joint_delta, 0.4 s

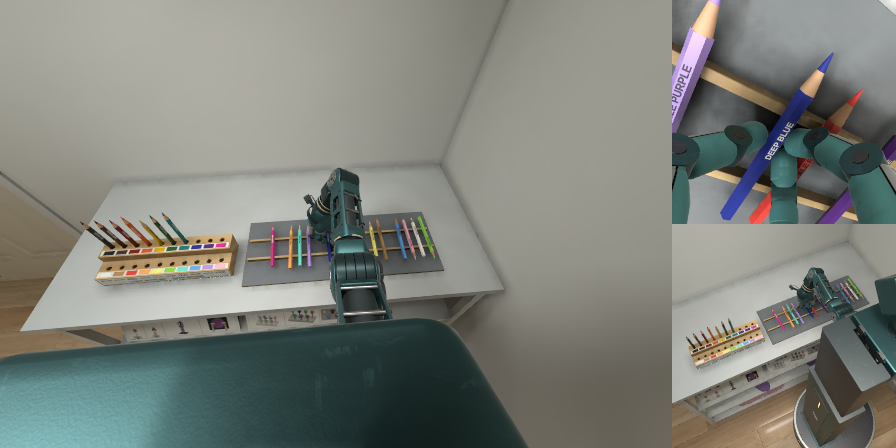R joints -88 51 45 32 -97 91, 61 551 32, 14 0 -99, 99 2 14, 10, tips 0 -22 152, 8 5 153, -8 5 153. Torso joints 569. Base. Head 85 52. Camera 37 75 717, 5 61 -79, 100 -9 0

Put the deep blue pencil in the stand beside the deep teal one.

R500500500500500500490t500507500i498499498m503499498 B500500500 E500500
